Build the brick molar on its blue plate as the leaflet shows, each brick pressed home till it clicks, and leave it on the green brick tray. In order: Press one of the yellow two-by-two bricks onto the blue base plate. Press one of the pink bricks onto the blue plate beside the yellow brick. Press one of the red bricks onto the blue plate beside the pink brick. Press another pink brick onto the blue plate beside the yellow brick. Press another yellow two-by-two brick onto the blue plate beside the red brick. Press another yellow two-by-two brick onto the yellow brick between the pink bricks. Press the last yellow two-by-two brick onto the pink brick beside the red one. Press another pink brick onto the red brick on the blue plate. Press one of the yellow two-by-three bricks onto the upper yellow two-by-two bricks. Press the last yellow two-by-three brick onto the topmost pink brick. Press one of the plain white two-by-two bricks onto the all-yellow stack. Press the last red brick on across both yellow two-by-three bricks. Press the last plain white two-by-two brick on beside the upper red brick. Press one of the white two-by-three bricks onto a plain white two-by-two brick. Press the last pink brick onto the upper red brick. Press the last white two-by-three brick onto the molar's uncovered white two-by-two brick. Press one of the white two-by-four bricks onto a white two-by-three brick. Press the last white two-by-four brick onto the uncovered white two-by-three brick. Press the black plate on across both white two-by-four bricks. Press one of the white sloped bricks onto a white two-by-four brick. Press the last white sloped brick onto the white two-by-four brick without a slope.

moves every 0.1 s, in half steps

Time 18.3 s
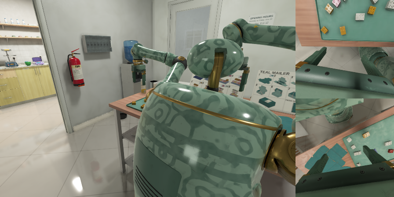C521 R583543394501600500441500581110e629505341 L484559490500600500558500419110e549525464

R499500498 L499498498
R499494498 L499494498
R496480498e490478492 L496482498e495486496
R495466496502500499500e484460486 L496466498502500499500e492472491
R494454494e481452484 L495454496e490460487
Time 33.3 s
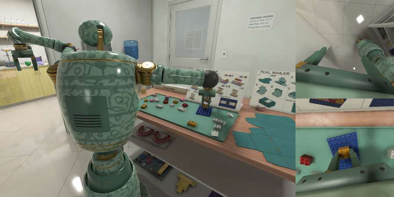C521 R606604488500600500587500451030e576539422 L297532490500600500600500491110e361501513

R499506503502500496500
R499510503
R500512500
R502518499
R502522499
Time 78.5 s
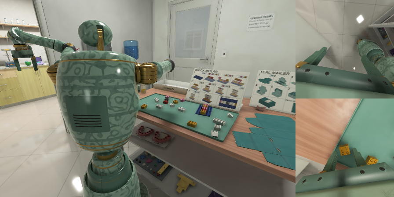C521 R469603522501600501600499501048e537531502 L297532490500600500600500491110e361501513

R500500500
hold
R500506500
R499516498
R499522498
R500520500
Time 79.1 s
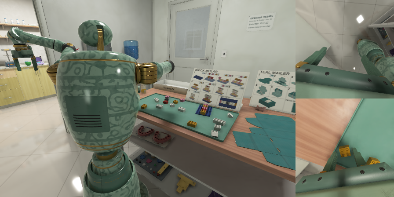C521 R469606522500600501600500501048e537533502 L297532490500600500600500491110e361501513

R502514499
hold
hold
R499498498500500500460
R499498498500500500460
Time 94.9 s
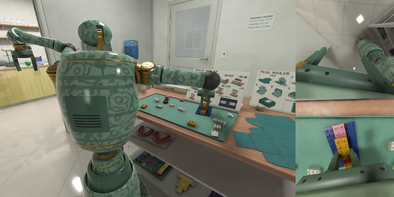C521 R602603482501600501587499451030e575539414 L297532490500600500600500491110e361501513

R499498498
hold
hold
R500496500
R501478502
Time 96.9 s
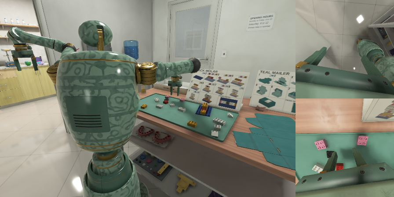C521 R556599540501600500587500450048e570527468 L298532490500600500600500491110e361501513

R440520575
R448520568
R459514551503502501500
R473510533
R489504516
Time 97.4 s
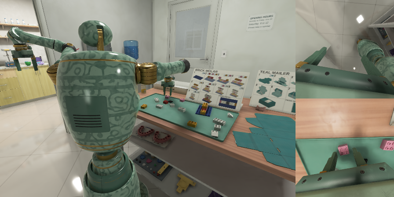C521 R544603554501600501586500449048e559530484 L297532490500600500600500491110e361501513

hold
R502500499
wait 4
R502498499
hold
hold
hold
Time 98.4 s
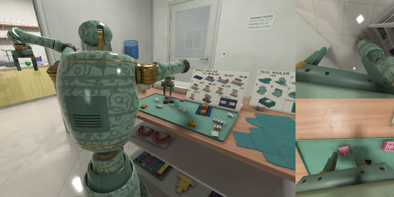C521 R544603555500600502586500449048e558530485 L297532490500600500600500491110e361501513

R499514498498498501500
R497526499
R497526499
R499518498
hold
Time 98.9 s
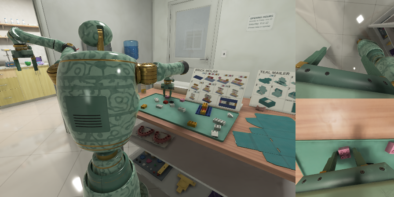C521 R544608555500600501587500450048e558533486 L297532490500600500600500491110e361501513

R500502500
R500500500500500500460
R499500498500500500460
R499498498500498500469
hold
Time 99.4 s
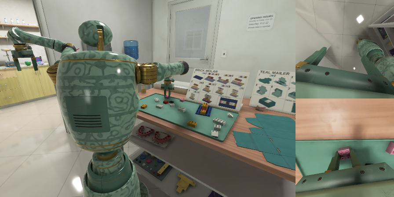C521 R544609555500600501587500450030e558533486 L297532490500600500600500491110e361501513

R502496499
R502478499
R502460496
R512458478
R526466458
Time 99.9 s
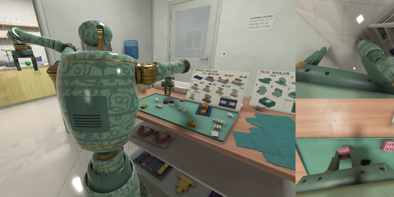C521 R545602553500600501587500451030e560530483 L297532490500600500600500491110e361501513

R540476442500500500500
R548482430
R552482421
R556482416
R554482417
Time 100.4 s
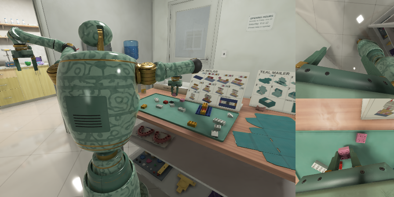C521 R558596533500600501587500451030e572528462 L297532490500600500600500491110e361501513

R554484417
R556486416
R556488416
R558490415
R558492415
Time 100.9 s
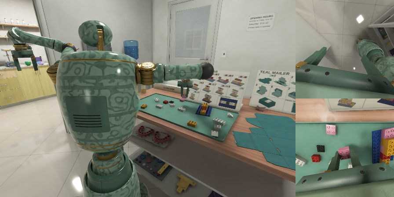C521 R574593510500600501587501451030e577532437 L297532490500600500600500491110e361501513

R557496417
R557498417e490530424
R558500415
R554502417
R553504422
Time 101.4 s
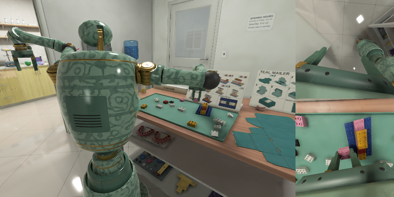C521 R588593490500600501587501451030e575539415 L298532490500600500600500491110e361501513

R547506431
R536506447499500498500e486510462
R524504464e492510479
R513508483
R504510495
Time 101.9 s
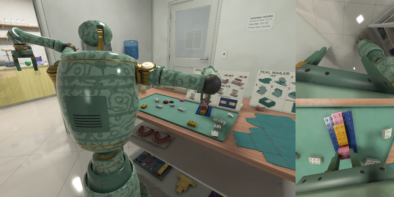C521 R598595475501600501587500451030e572542406 L297532490500600500600500491110e361501513

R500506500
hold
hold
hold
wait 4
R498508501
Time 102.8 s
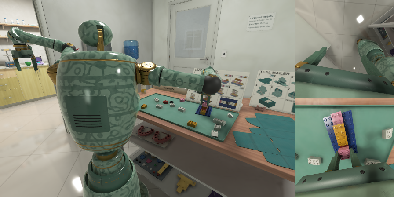C521 R598596475501600501587500451030e572542406 L297532490500600500600500491110e361501513

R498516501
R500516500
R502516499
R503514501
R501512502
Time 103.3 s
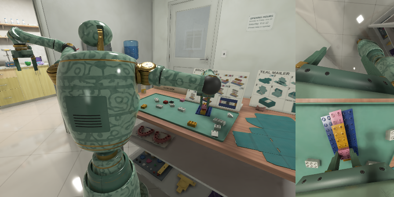C521 R598600475501600501587500451030e572542406 L297532490500600500600500491110e361501513

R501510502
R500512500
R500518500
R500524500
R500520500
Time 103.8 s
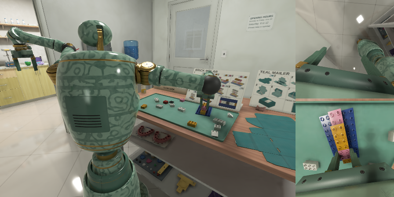C521 R598603475500600501587500451030e572542407 L297532490500600500600500491110e362501513

hold
hold
R500510500
R500500500500500500518e497508495
R500498500
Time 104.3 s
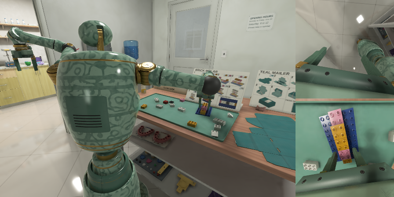C521 R598603476500600500587500451048e572543407 L298532490500600500600500491110e361501513

hold
hold
R499496498
R500480500
R499462498500498500500
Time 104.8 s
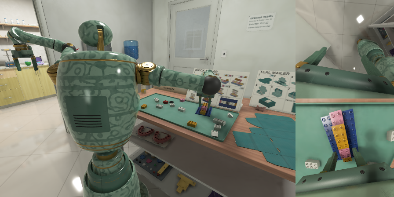C521 R598601475500600501587500451048e572543407 L298532490500600500600500491110e361501513

R491466489500490500500
R484482477500480500500
R477492470500472500500
R472494463500466500500e482506459
R470498462500466500500
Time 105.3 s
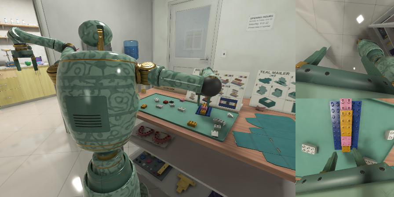C521 R592596468501600501596500473048e569542399 L297532490500600500600500491110e361501513

R469502461498466501500
R467504459498464501500
R467504459500464500500
R469504461500466500500
R467504459498466501500e472500463
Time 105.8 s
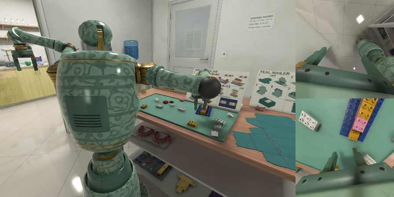C521 R583597457501600501600499507048e562540388 L297532490500600500600500491110e361501513

R469504461498466501500e470498460
R469506461501466502500e469488461
R469506458499466503500e469490465
R470508460498466501500
R469508461500464500500
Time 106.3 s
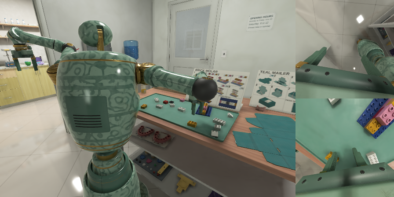C521 R575599446501600501592499540048e553538377 L298532490500600500600500491110e361501513

R469510461500464500500
R469510461500466500500
R470510462500466500500
R473512465498466501500e471466476
R477512467498466501500e485422491
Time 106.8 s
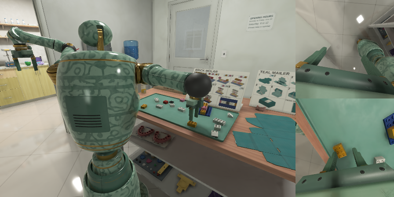C521 R566603436501600501573499568048e543532369 L297532490500600500600500491110e361501513

R482508476500470500500e496404505
R486504485500476500500e500426512
R492502491500486500500e500460507
hold
hold
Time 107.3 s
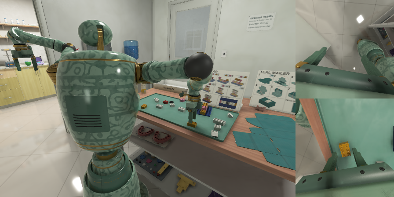C521 R564604433501600501562499578048e542516370 L297532490500600500600500491110e361501513

hold
R501516502501498502500e511496510
R503530501e522492520
R503528501e521494518
R500518500e513496513
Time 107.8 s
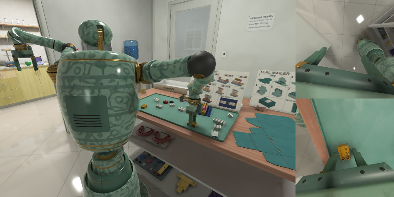C521 R564609433500600501562499579048e546515373 L298532490500600500600500491110e361501513

R499508498
hold
hold
R500500500500500500460
R500500500500500500460
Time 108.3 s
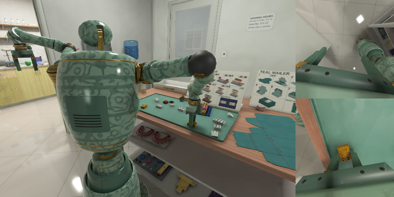C521 R564610433500600501562499579033e546515374 L297532490500600500600500491110e361501513

R500500500500500500467
hold
R500496500
R500478500e496476505
R501460502500502500500e491456508
R505456508500510500500
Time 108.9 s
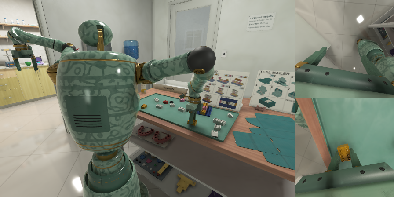C521 R564605433500600501562499578030e545510375 L298532490500600500600500491110e361501513

R512464516500520500500
R523478530500528500500
R534486543500534500500
R537490548500536500500
R538490549500534500500e541524531
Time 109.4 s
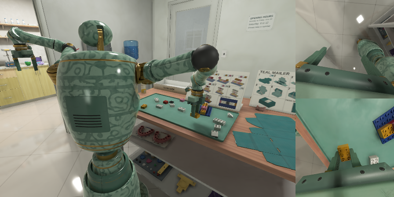C521 R571599442500600500581500558030e552510380 L298532490500600500600500491110e361501513

R536490551502534499500e539526532
R537490552502536499500e538520535
R538490549499534498500e536518539
R539490551499534498500
R539490551502534499500
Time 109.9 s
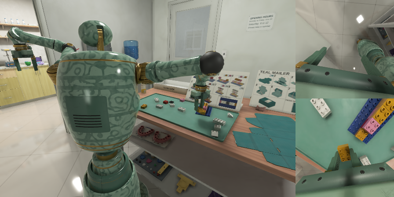C521 R582596457500600500596500528030e562516391 L298532490500600500600500491110e361501513

R539490551502536499500
R538492549502534499500
R539492551502534499500
R539494551499536498500
R538496549499536498500
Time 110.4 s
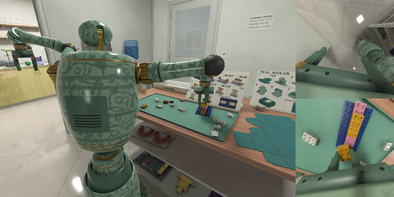C521 R593594471500600500600500494030e571520404 L297532490500600500600500491110e361501513

R538498549502534499500
R536498551502534499500
R535500549501534497500
R532502544501534497500
R523500530502530499500
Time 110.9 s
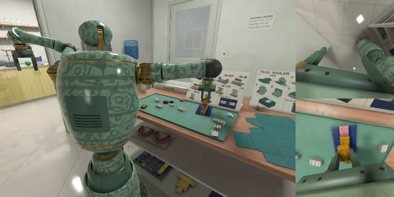C521 R602594485500600500592500461030e575525418 L298532490500600500600500491110e361501513

R517500520502524499500
R508506509500514500500
R502510503
R500506500
hold
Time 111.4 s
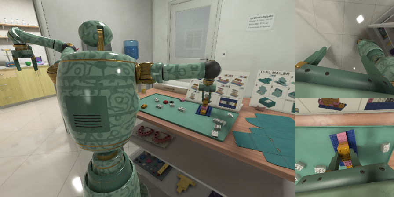C521 R605595488500600501587500451030e576527421 L298532490500600500600500491110e361501513

hold
hold
R499502498
R499506498
R499508498
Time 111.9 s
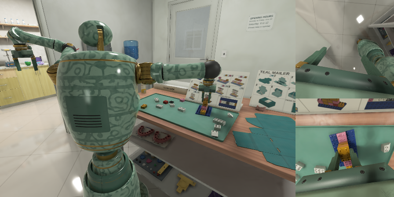C521 R605596487500600501587500451030e576527421 L297532490500600500600500491110e361501513

R500512500
R500520500
R500524500
R500524500
R500520500500500500500
hold
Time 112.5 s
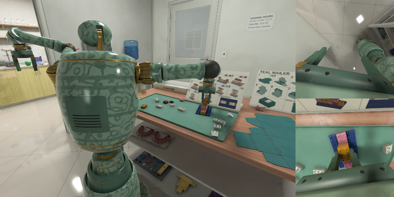C521 R604598487500600501587500450030e576527422 L297532490500600500600500491110e361501513

hold
R500510500
R500500500500500500518
R500498500
hold
hold
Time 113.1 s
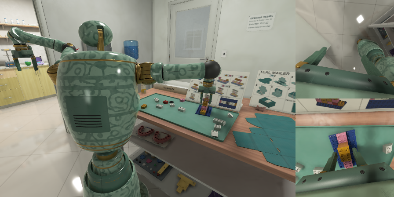C521 R605598488500600501587500451048e576527422 L298532490500600500600500491110e361501513

R499494498
R500480500e499506491
R496462500e498502489
R473460502
R448470507
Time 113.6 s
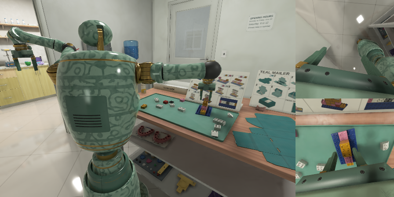C521 R602592488500600501587500450048e576527420 L298532490500600500600500491110e361501513

R425484511
R407496513
R398502514
R396504515
R394506514
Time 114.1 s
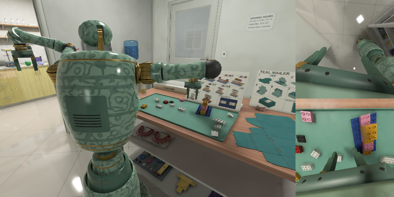C521 R577590491501600501587500450048e576526419 L297532490500600500600500491110e361501513

R392506515
R392506515
R392506515
R394508514
R392510515
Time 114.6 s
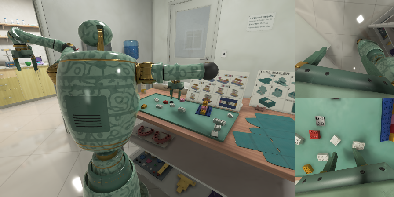C521 R547592496501600501587500450048e577530429 L297532490500600500600500491110e361501513

R395514516
R396516515501498502500
R394518514e488532590
R395518513e477530599
R396520515
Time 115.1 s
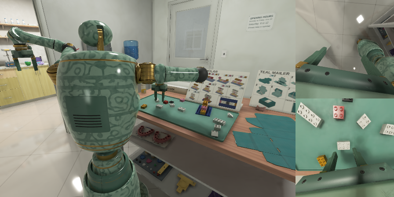C521 R518596500501600501587500451048e574539454 L298532490500600500600500491110e361501513

R398524514
R404522512
R415520511
R437518509
R458514505
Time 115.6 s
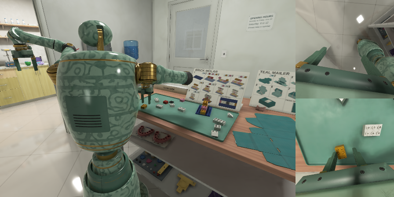C521 R494602503501600501587500451048e562549477 L297532490500600500600500491110e361501513

R479508501
R494502501
hold
hold
R500514496
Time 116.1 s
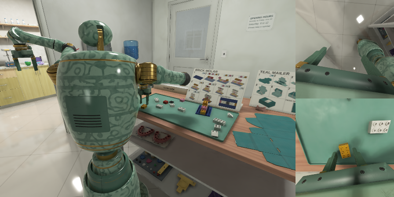C521 R491603504500600501587500451048e560551480 L297532490500600500600500491110e361501513

R497526495
R497526495
R499518498
R501508497
R501502497
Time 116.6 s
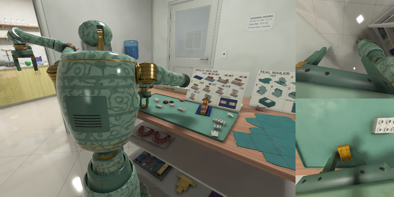C521 R490609503500600501587500451048e559554479 L297532490500600500600500491110e361501513

hold
R500500500500500500460
R500500500500500500460
R500498500500500500460
R500498500500500500490
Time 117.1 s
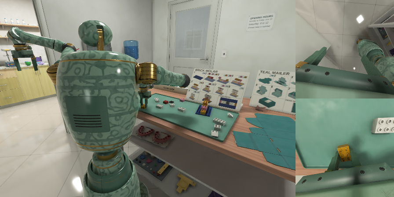C521 R490609503500600501587500451030e559554479 L297532490500600500600500491110e361501513

R499496498500500500490
R501478497500500500490
R503460498
R523458495
R548464489
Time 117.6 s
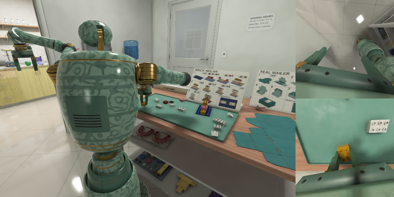C521 R491603503500600501587500451030e561550478 L297532490500600500600500491110e361501513

R571470482
R585476478
R593480475
R597480475
R600478475
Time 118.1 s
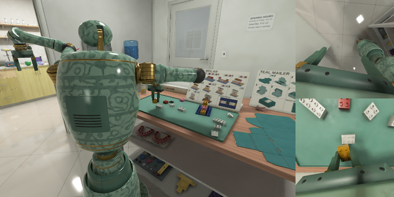C521 R516596497500600501587501451030e575540453 L297532490500600500600500491110e361501513

R598480476
R597482475
R599482474
R602482474
R602486474
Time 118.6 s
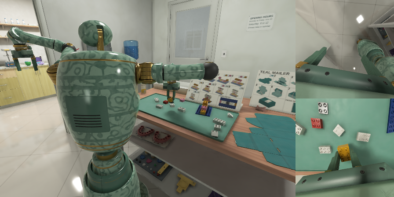C521 R544591490499600501587501451030e577528425 L297532490500600500600500491110e361501513

R600488475e488482439
R602490474e487488445
R599494474e487486456
R602496474e489488467
R600498475
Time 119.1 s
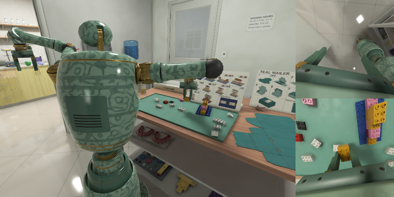C521 R572589483499600501587501451030e573524410 L297532490500600500600500491110e361501513

R598500476
R592502478
R582504480499502498500
R562504485
R543504490e502506503
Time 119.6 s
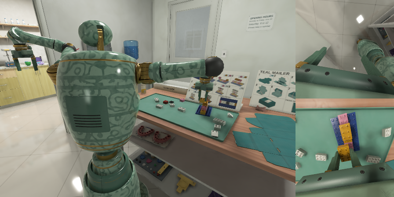C521 R594589478500600501587501450030e573522409 L298532490500600500600500491110e361501513

R520508495
R503510498
R500506500
hold
hold
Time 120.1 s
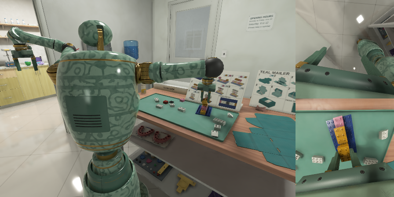C521 R598591477500600501587500450030e573523409 L297532490500600500600500491110e361501513

hold
R500508500
R500514500
R500516500
R500516500
